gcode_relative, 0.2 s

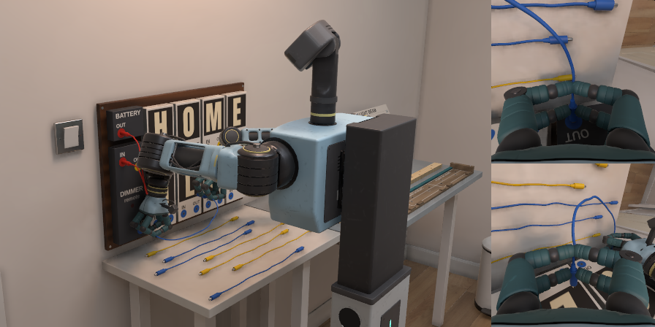R 510 -74 137, 3 50 -86, 1 86 50, 0, tips 19 -4 107, 19 6 108, -19 10 107, -19 -9 107. L 561 116 60, 4 20 -98, 4 98 20, 0, tips 19 4 107, 19 -5 107, -19 -10 106, -19 10 106. Base. Camera -661 1184 741, 60 -75 -27, -78 -63 1

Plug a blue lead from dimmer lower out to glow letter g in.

T2 G91 G1 X7.7 Y-0.1 Z0.4 A0.3 B-0.5 C0.0 S0.0
M100 (base) -0.3 0.0 0.0
